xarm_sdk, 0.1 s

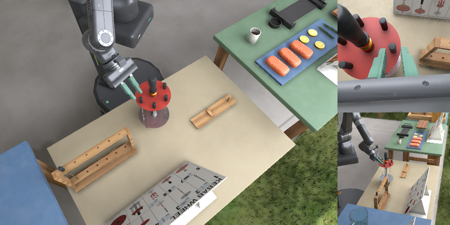R 339 -442 285, 64 -21 -74, -31 -95 -1, 24. Base. Camera 587 -812 1000, -13 43 -89, 93 36 3
arm.set_servo_cartesian([339.2, -442.4, 284.9, -179.6, -42.0, -18.5])
arm.set_gripper_position(182)
base.move(0.0, 0.0, 0.0)

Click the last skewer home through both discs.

arm.set_servo_cartesian([316.5, -457.2, 301.9, -179.6, -42.0, -21.6])
base.move(-0.1, -0.1, 0.0)
